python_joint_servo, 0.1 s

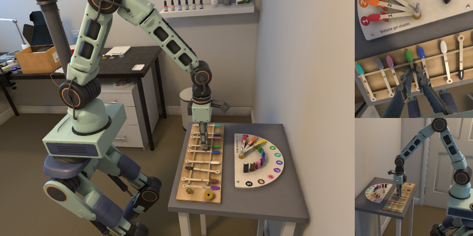R joints 9 27 15 117 -11 37 12, 456 22 34, 0 0 -100, 0 -100 0, 14. Torso joints 294. Base. Camera 549 -745 648, -20 82 -54, 98 17 -10
arm.servo_j([0.162, 0.475, 0.253, 2.044, -0.190, 0.644, 0.215])
arm.gripper.move(0.014)
torso.move(0.294)
base.move(0.000, 0.000, 0.000)

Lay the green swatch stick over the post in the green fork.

arm.servo_j([0.164, 0.475, 0.255, 2.044, -0.192, 0.644, 0.208])
arm.gripper.move(0.000)
